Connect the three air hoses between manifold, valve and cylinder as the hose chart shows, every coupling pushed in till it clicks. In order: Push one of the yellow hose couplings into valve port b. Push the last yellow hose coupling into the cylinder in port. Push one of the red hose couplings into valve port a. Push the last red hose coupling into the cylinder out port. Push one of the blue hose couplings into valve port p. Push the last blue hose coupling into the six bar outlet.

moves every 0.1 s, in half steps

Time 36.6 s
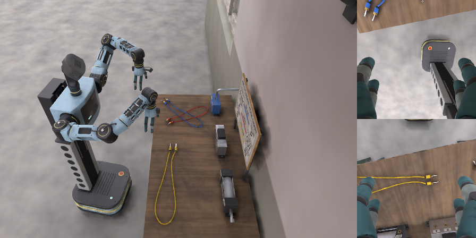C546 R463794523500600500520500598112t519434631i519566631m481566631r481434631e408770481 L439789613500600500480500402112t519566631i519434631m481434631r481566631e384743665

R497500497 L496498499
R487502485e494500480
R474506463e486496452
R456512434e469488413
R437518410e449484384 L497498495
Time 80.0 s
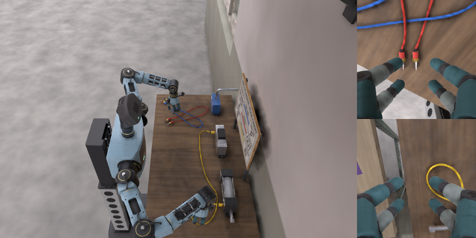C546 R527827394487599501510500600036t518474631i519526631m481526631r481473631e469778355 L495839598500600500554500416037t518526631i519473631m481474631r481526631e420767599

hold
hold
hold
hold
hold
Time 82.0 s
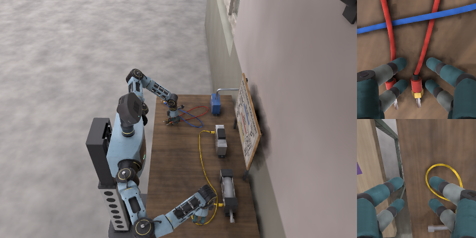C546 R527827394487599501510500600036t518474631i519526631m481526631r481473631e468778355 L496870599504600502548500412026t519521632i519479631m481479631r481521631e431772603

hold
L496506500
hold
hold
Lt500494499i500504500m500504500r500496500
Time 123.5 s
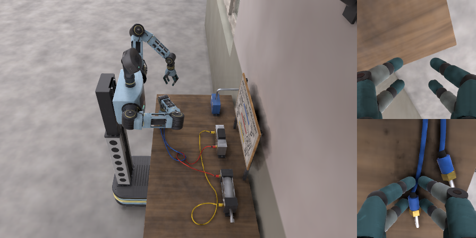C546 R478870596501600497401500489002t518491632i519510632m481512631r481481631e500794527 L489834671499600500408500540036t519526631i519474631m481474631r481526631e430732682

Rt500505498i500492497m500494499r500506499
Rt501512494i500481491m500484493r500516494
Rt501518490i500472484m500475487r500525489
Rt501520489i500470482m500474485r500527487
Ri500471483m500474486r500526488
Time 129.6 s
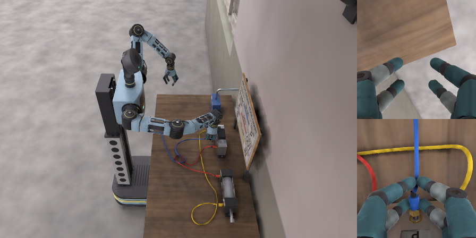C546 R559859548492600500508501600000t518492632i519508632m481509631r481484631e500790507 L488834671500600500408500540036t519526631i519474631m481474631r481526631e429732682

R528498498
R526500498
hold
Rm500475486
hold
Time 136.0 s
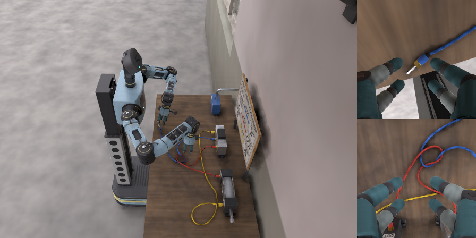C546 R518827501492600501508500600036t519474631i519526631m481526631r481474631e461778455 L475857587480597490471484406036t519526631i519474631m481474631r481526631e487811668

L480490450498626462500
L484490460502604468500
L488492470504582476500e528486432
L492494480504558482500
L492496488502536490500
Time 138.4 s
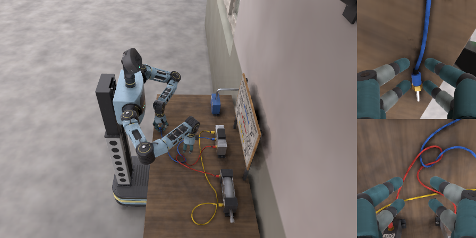C546 R518827501492600501508500600036t519474631i519526631m481526631r481474631e461778455 L472866578502600497407500464019t519519630i519483629m481484630r481517629e493811652

L498534502t500503502i500496502m500495502r500504502
L498522502500500500500t500503502m500494502
Li500494502
hold
Lm500495501r500504501
Lr500505501
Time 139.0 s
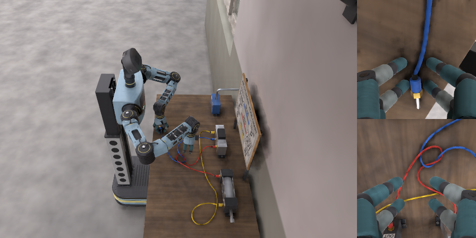C546 R518827501492600501508500600036t519474631i519526631m481526631r481474631e461778455 L472871578502600497407500464026t519521631i519479631m481482630r481518630e493812653

Lm500494501r500506502
hold
Lt500497500i500502500m500497502r500503502
Lt500495500i500505500m500502501r500498501
Lt500495500m500503501r500497501
Lt500495500i500505500m500504501
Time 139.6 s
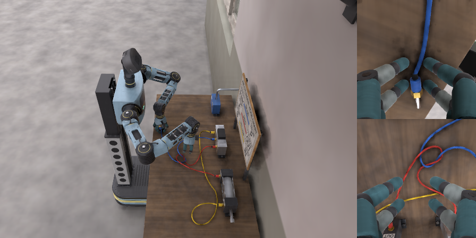C546 R518827501492600501508500600036t519474631i519526631m481526631r481474631e461778455 L472870578502600497407500464018t519516631i519483631m481481631r481518631e493812652

Lt500495500i500505500m500505500r500496500
Lt500495500i500505500m500506500r500495500
Lt500494500i500505500r500500499
Lt500494500i500505500m500506500r500501500
L496506502t500494500i500505500r500502500
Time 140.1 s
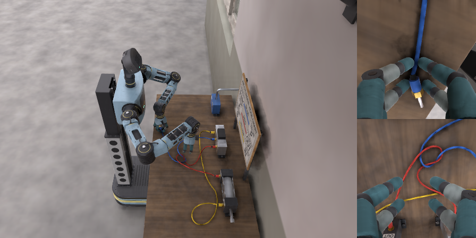C546 R518827501492600501508500600036t519474631i519526631m481526631r481474631e461778455 L472870578502600497407501464004t519509632i519489631m481483632r481516631e493812652

Lt500494499i500505500m500506499
Lt500493499i500506499
Lt500493499i500507499m500506499
Lt500495497i500506497m500505498r500496499
Lt500489494i500517492m500514494r500485495
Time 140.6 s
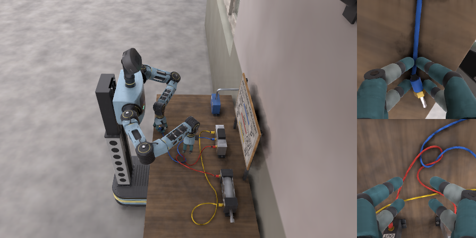C546 R517827501492600501508500600036t519474631i519526631m481526631r481474631e461778455 L472870578502600496407501465001t519506632i519489632m481485631r481517631e493812653

Lt500483491i500527486m500523489r500476490
Lt500480489i500529484m500525487r500474488
hold
L500502502
L500482502
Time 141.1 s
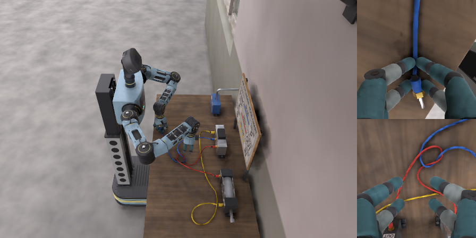C546 R518827501492600501508500600036t519474631i519526631m481526631r481474631e461778455 L472870578502600496407500464000t519507632i519490632m481487630r481514630e493812653

L500456502500498500500
L500422502500488500500
L502400506500474500500
L514400514500452500500
L528414526500432500500
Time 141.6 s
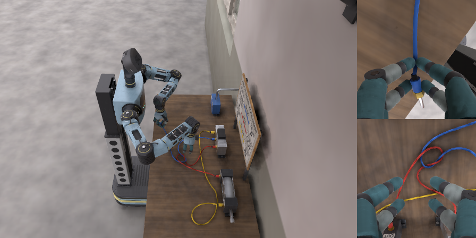C546 R518827501492600501508500600036t519474631i519526631m481526631r481474631e461778455 L473857578502600496411500453000t519507632i519491632m481487630r481514630e495808653

L542440538502416500500
L554464546502408500500e494470550
L556482550502406500500e490474554
L558492548502406500500
L556496546500406500500
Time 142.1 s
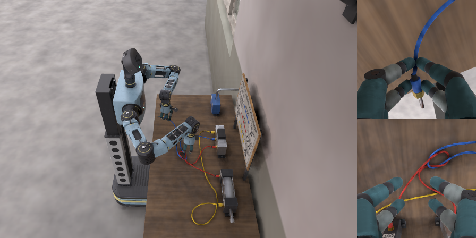C546 R518827501492600501508500600036t519474631i519526631m481526631r481474631e461778455 L484849587503600499460500408000t519507632i519491632m481487630r481514630e493803662

L554498544500404500500
L552500544500404500500
L550500544500406500500
L550502544500406500500
L550502542500406500500
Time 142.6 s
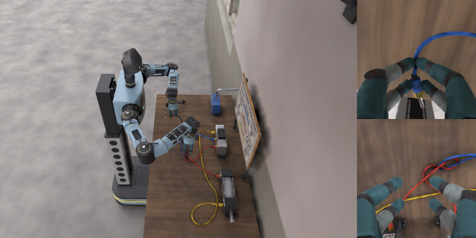C546 R518827501492600501508500600036t519474631i519526631m481526631r481474631e461779455 L495849595502600500524499403000t519507632i519491632m481487630r481514630e489803670

L548500542500406500500
L548500542502406500500
L548500542500406500500
L546500540500406500500
L546500540500404500500
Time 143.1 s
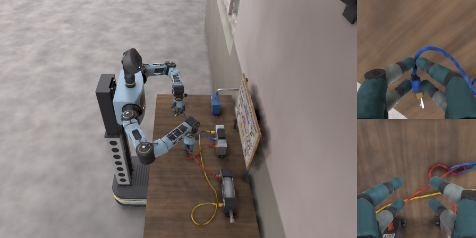C546 R518827501492600501508500600036t519474631i519526631m481526631r481474631e461779455 L505849603501600501578500438000t519507632i519491632m481487630r481514630e485804676

L546500540500406500500
L548500540500406500500
L548500540500406500500
L548500540500406500500
L548500542500404500500
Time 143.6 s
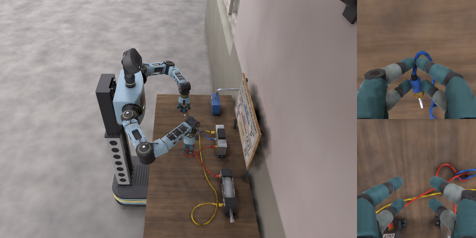C546 R518827501492600501508500600036t519474631i519526631m481526631r481474631e461779455 L515849611499600501600501499000t519507632i519491632m481487630r481514630e483804678

L548500542500404498500
L550500542500406498500
L550500542500406498500
L552500544500406498500
L554500546500406498500
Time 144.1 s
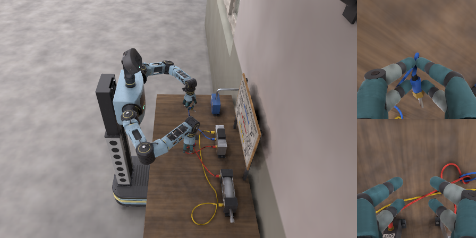C546 R518827501492600501508500600036t519474631i519526631m481526631r481474631e461779455 L526849619499600500580500560000t519506632i519491632m481487630r481514630e481804680

L556500548500406498500
L558502550500406498500t500482490
L562506550500406498500
L566520546500406500500
L570534542500408500500
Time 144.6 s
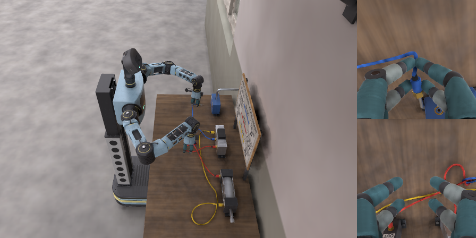C546 R518827501492600501508500600036t519474631i519526631m481526631r481474631e461779455 L537851627499600499533501595000t519505631i519491632m481487630r481514630e482805679

L564548530502430498500m500524488
L552554518502456498500
L532542508
L516524504
hold
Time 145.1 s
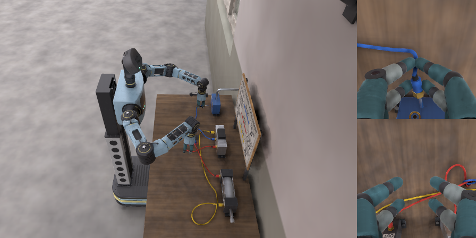C546 R518827501492600501508500600036t519474631i519526631m481526631r481474631e461779455 L547859631499600500501500600000t519505631i519491632m481488630r481514631e484807675

hold
L498500500500500498500
hold
hold
L506498500500512500500
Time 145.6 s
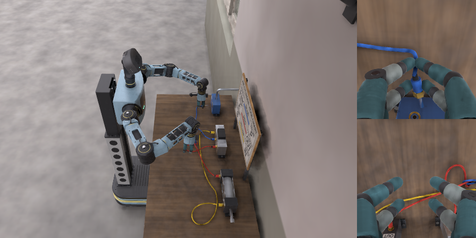C546 R518827501492600501508500600036t519474631i519526631m481526631r481474631e461779455 L547860631500600499501501600000t519505631i519491632m481488630r481514631e484807675

L512496500500524502500
L516494500500532504500
L518494500502534504500
L520496500502526502500
L522496500
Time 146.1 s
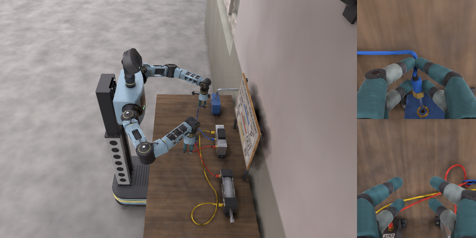C546 R518827501492600501508500600036t519474631i519526631m481526631r481474631e461779455 L551859631498600500518500598000t519505631i519491632m481488630r481514631e487806672

L522498502
L522498502500502500500
L524498502
L524498502
L526498500500494498500
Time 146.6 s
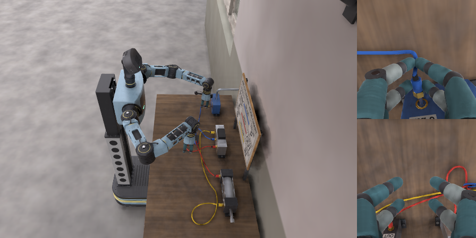C546 R518827501492600501508500600036t519474631i519526631m481526631r481474631e461779455 L556859631497600500521501598000t519505631i519491632m481488630r481514631e490805668

L526500498502488496500
L528498498502486496500
L528498498500486496500
L528498500
L526498500
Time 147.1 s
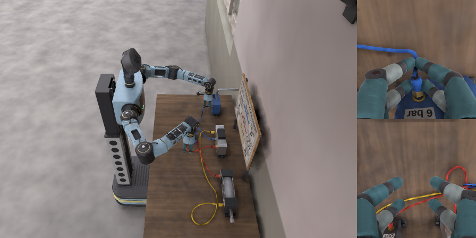C546 R517827501492600501508500600036t519474631i519526631m481526631r481474631e461779455 L560859631498600500513500599000t519505631i519491632m481488630r481514631e492804664

L522498500
hold
hold
hold
hold
hold
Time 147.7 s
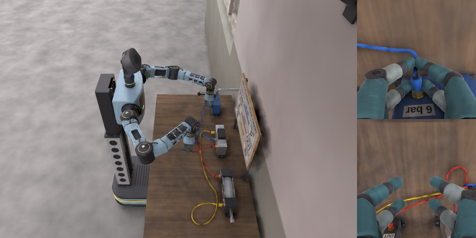C546 R517827501492600501508500600036t519474631i519526631m481526631r481474631e461779455 L562859631498600500512500599000t519505631i519491632m481488630r481514631e493804662

L500498500
L494498500
L492498500
hold
hold
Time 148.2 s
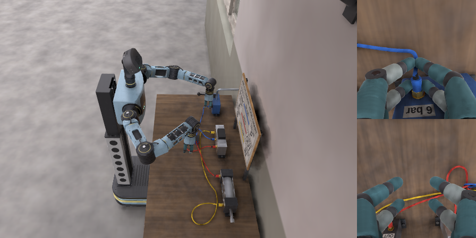C546 R518827501492600501508500600036t519474631i519526631m481526631r481474631e461779455 L561859631499600500512500599000t519505631i519491632m481488630r481514631e492804664

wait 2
L498498500i500527484
Lt500491494i500517490m500515492r500484492
L498496500t500508499i500498497m500499499r500499498
L498490500t500519500i500484499m500488501r500511500
L490468500t500519501i500481500m500486501r500512501
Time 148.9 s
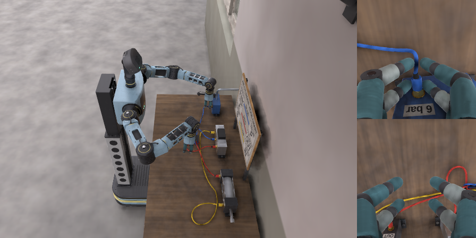C546 R518827501492600501508500600036t519474631i519526631m481526631r481474631e461779455 L561858630499600500512500599015t519516631i519485630m481482630r481519630e492804664

L476444500t500516501i500484501m500487501r500512501
L456418502t500506500m500493500r500506500
L438398502i500498500m500498500r500502500
L416386502500500502500
L400384502r500499500e470450564
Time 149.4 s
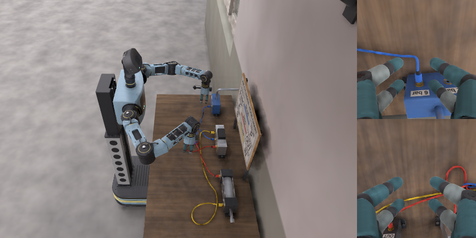C546 R518827501492600501508500600036t519474631i519526631m481526631r481474631e461779455 L551841630500600500512500599036t519526631i519474631m481474631r481527631e489800672

L394392502e468430566
L398402502e466420562
L410422502e470440546
L426438502e476454532
L452460502e484468520
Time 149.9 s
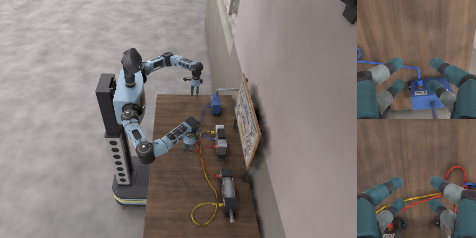C546 R518827501492600501508500600036t519474631i519526631m481526631r481474631e461778455 L535825630500600500512500599036t519526631i519474631m481474631r481526631e482788683

Le494480508
L488492500
hold
hold
hold
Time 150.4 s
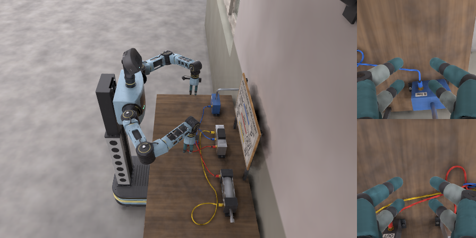C546 R518827501492600501508500600036t519474631i519526631m481526631r481474631e461778455 L532822631499600500512500599036t519526631i519474631m481474631r481526631e481786685

hold
hold
hold
hold
hold
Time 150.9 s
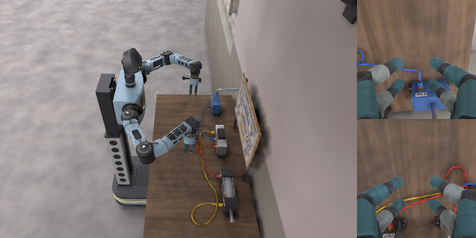C546 R518827501492600501508500600036t519474631i519526631m481526631r481474631e461778455 L531822631499600500512500599036t519526631i519474631m481474631r481526631e481786685

done
